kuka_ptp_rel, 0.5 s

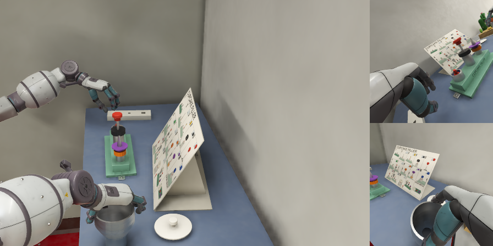R joints 68 78 -79 125 49 -34 64, 558 -262 126, 0 39 -92, 100 9 4, 119, tips 21 -14 152, 34 130 154, 9 131 154. L joints 21 34 23 90 81 -71 -55, 659 518 107, 37 -26 -89, -73 51 -46, 29, tips 22 -33 153, 34 -83 154, 9 -83 154. Torso joints 540. Base. Camera 442 -1226 914, 29 84 -45, 95 -31 3

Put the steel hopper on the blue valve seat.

R: GRIP(100.9)
R: SET_thumb({thumb_x 0.1, thumb_y 11.6, thumb_z 2.2})
R: SET_index({index_x 0.1, index_y -3.1, index_z 0.6})
R: SET_middle({middle_x 0.0, middle_y -7.3, middle_z 0.0})
L: GRIP(28.9)
